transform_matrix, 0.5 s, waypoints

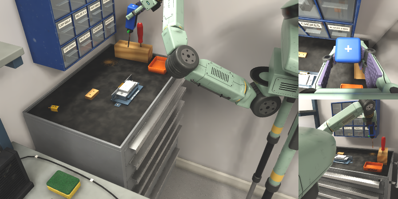R 838 -177 273, 77 -1 -64, 2 -100 4, 41. Base. Camera 347 948 734, 27 -74 -61, -94 -34 0
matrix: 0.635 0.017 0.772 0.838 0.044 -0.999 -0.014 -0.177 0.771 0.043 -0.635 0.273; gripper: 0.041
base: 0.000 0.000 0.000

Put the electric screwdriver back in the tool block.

matrix: 0.762 0.004 0.647 0.914 0.003 -1.000 0.002 -0.259 0.647 0.001 -0.762 0.273; gripper: 0.032
